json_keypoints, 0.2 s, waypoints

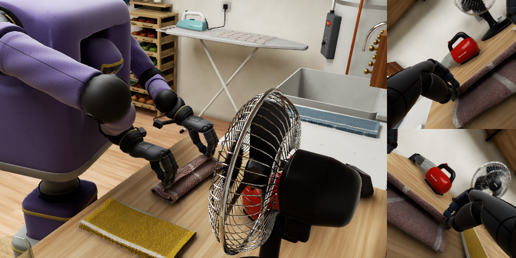R 406 -134 52, 44 -17 -88, 82 -31 48, 0, tips 17 31 106, 26 44 107, 7 44 107. L 474 47 51, 44 -17 -88, -83 30 -47, 0, tips 17 -31 106, 26 -45 107, 7 -45 107. Camera 653 -939 580, -20 89 -42, 97 24 4
{"right": {"points": [352.8, -112.8, 157.6, 397.7, -130.5, 47.3, 414.2, -136.7, 56.8], "thumb": [16.8, 31.4, 106.1], "index": [26.3, 43.6, 107.0], "middle": [7.2, 43.6, 107.0]}, "left": {"points": [421.7, 67.6, 156.6, 465.7, 50.0, 45.9, 482.3, 44.0, 55.2], "thumb": [17.0, -31.0, 105.8], "index": [26.3, -44.6, 107.1], "middle": [7.2, -44.7, 107.1]}}

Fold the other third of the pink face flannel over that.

{"right": {"points": [338.5, -107.0, 149.4, 388.4, -127.1, 41.7, 404.4, -133.1, 52.1], "thumb": [20.7, 63.2, 90.3], "index": [26.3, 23.4, 93.8], "middle": [7.2, 31.8, 100.4]}, "left": {"points": [407.2, 74.0, 146.0, 457.2, 54.8, 38.1, 473.6, 48.8, 48.7], "thumb": [20.5, -61.5, 90.3], "index": [26.3, -24.9, 94.1], "middle": [7.2, -32.9, 100.1]}}
